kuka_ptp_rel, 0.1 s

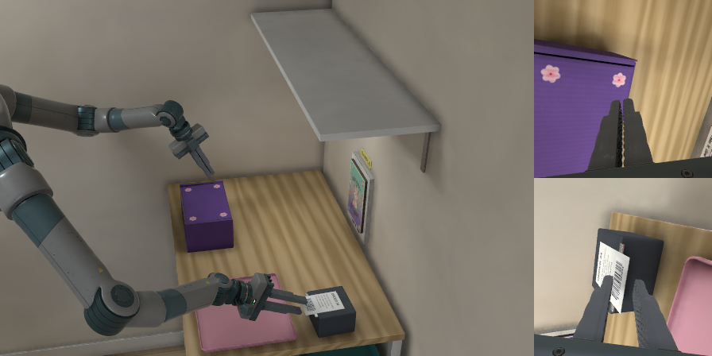R joints 22 56 -46 85 -17 -34 0, 716 -570 941, 87 -25 -42, -41 12 -91, 26. L joints 57 19 -57 88 42 -84 -38, 752 61 1050, 43 -16 -89, 90 2 43, 4. Torso joints 901. Base. Camera -89 -1737 2200, 44 74 -51, 86 -51 0

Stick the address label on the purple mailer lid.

R: PTP_REL {A1 0.22, A2 0.27, A3 -0.12, A4 0.38, A5 0.51, A6 -0.23, A7 -0.29}
R: GRIP(16.8)
L: GRIP(6.8)
